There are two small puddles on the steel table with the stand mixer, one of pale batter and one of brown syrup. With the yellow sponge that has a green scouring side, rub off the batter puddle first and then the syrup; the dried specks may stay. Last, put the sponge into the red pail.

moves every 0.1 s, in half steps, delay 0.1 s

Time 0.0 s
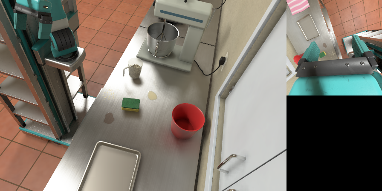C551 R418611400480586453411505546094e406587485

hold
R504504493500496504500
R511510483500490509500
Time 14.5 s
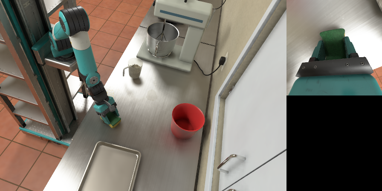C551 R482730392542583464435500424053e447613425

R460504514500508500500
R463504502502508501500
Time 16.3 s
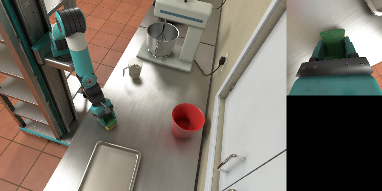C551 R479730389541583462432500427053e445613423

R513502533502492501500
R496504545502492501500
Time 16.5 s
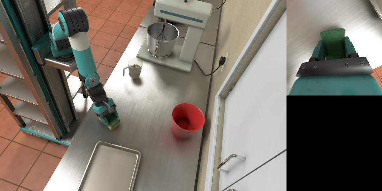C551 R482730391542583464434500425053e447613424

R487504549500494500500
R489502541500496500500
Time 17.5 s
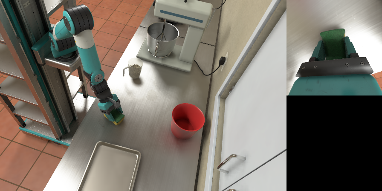C551 R487730397544583467440499420053e451613427

R470504530
R469504523502502501500
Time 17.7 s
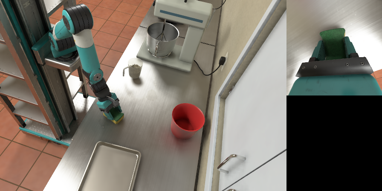C551 R485730399544583467440499420053e450612428

R480504510502504501500
R499504493
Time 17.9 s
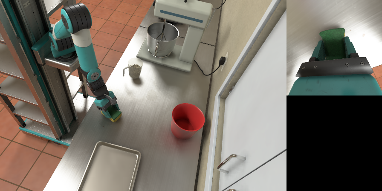C551 R482730401544583466440500420053e449612428

R516502481
R525488477
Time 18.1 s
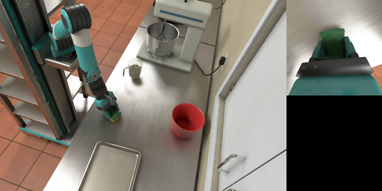C551 R483730400544583466439500421053e449612428

R533470478500498500500
R544442484500494500500
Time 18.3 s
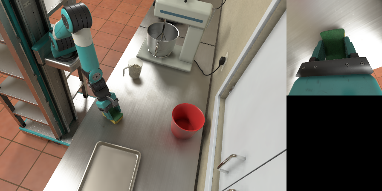C551 R486728397543584466439500421053e449611428

R554422491497492501500
R564418491496490500500
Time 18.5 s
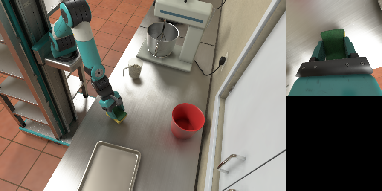C551 R491721396544583467441500419052e448608432

R574426489496488500500
R581434489496488500500
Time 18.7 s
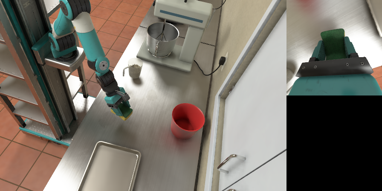C551 R499712395546583468445498417052e447604438

R589438490496488498500
R594446490496488500500
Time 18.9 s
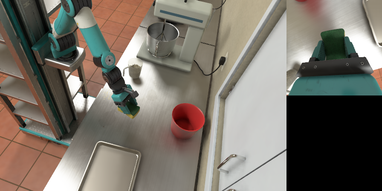C551 R508705394547582468448497414052e448603441

R597452489494490499500
R597458489494490499500
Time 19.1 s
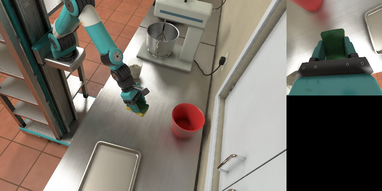C551 R518699392548582469452495412052e450603443

R598460490494490499500
R603466490494490499500
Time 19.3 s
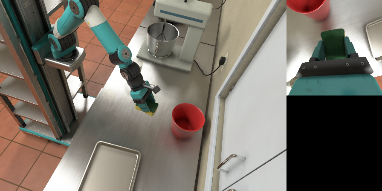C551 R529695391550581469456493411052e454605443

R603470490495490497500
R603478490495492497500
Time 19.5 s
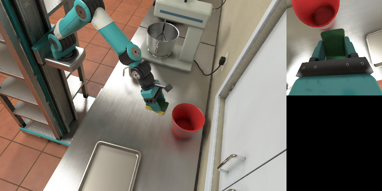C551 R541691390551581469459491409052e459608443

R601484489494492499500
R605492489496492500500
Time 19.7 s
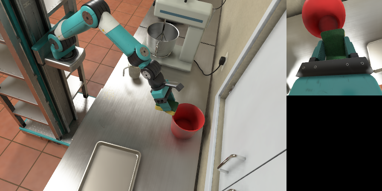C551 R552689389552580469462490408052e465613442

R597498489496494498500
R572506493496496498500
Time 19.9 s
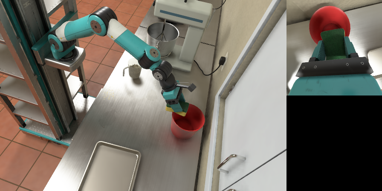C551 R563688388553580470465488407052e472621441

R549508495498496499500
R526506497
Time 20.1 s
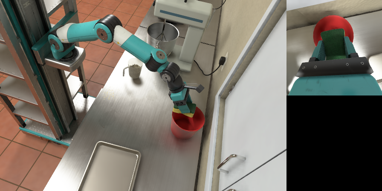C551 R570689387553579470466488407052e477628440

hold
hold
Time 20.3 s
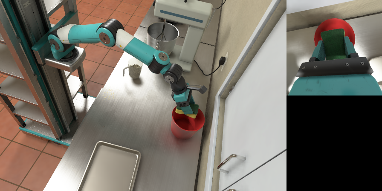C551 R572689387553579470467488407052e479633439

R498500499498500499500
hold
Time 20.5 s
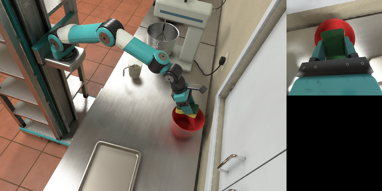C551 R572689387554579470467487407052e479632439

R500500500
R498500499
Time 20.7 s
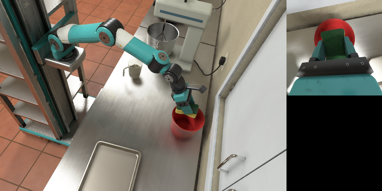C551 R572689387554579470467487407052e479632439

R485498499
R468496498500502500500
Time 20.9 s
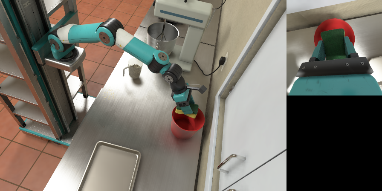C551 R572689387554579470467487407052e479632439

R444494497
R421492497502502501500
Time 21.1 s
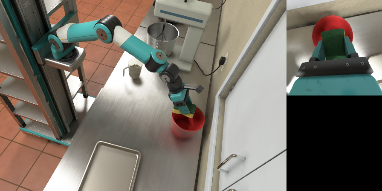C551 R567689387554579469466487407052e477629439

R404490495504500500500
R395494496504498500500
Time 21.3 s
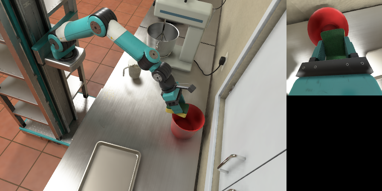C551 R558688386553579470465488407052e471621440

R393498496506496501500
R394502497505496503500
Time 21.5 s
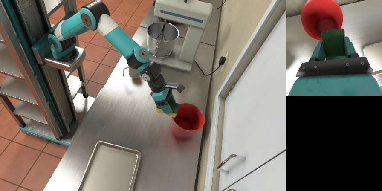C551 R546687386554579471466489407052e464614440

R391508496505496503500
R394512497506494501500
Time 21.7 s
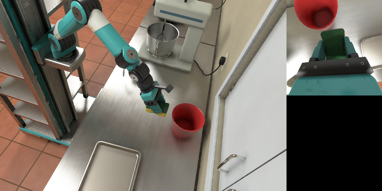C551 R534688385554580474468491406052e457609440

R395518496506496501500
R400522496505496503500
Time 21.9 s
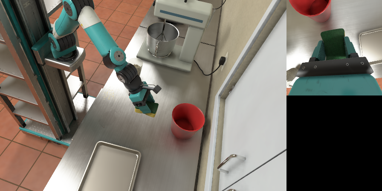C551 R523689385554581477470493405052e450605439

R400530496505496503500
R400538496506498501500
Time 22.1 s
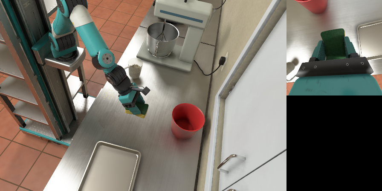C551 R512692385554581479471494404052e444602438

R403546497506498501500
R411554496505498503500
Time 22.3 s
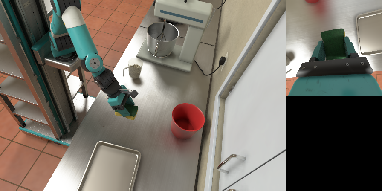C551 R501696384554582481471496404052e439601436

R415566496
R423572498504500502500
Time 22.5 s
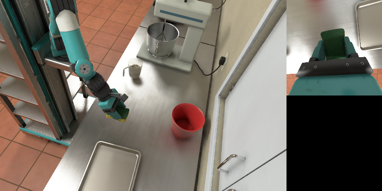C551 R491703384554583483472498404052e436602433

R438574499504500502500
R450572498504500502500
